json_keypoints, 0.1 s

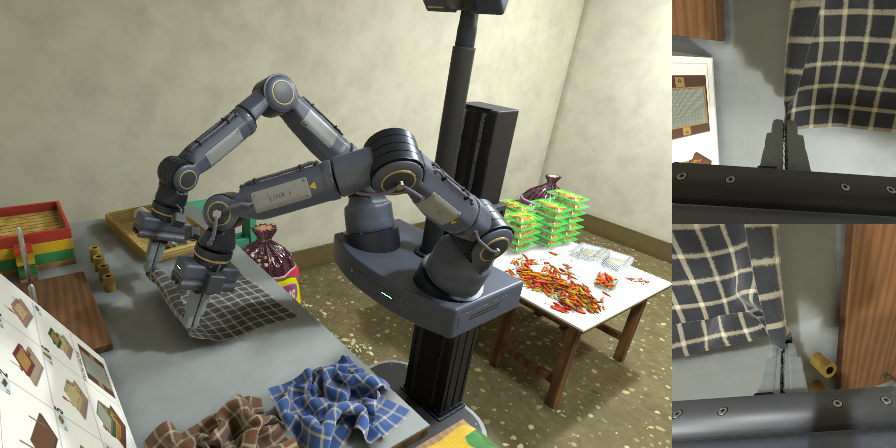R 649 -236 851, 34 1 -94, 94 1 34, 2. L 648 12 853, 34 0 -94, -94 -1 -34, 2. Base. Camera 904 759 1390, -57 -72 -39, -80 59 7
{"right": {"points": [607.7, -237.5, 963.8, 638.4, -236.4, 847.3, 658.9, -236.3, 854.7]}, "left": {"points": [606.9, 11.8, 965.6, 637.5, 12.0, 849.1, 658.2, 12.1, 856.6]}, "base": [0.0, 0.0, 0.000]}

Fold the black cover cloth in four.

{"right": {"points": [605.8, -236.7, 966.5, 635.6, -236.0, 849.7, 657.2, -235.9, 857.4]}, "left": {"points": [604.9, 11.6, 967.8, 635.5, 12.0, 851.3, 655.4, 12.1, 858.5]}, "base": [0.1, -0.1, 0.000]}
